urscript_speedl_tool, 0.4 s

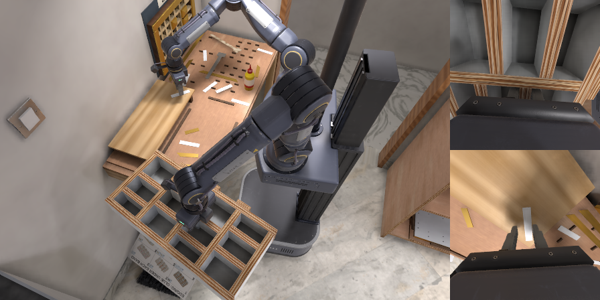R -218 959 985, 0 100 0, -39 0 92, 31. L -87 835 321, 0 100 0, 59 0 80, 18. Base. Camera 1879, -1 83 56, 100 2 0

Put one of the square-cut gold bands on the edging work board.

speedl(in_tool([0.017, -0.217, -0.053, 0.00, 0.00, 0.08]), a=5) # right
rq_move(183) # right
speedl(in_tool([0.000, 0.000, 0.000, 0.00, 0.00, 0.00]), a=5) # left
rq_move(255) # left
set_base([0.000, 0.000, 0.000])
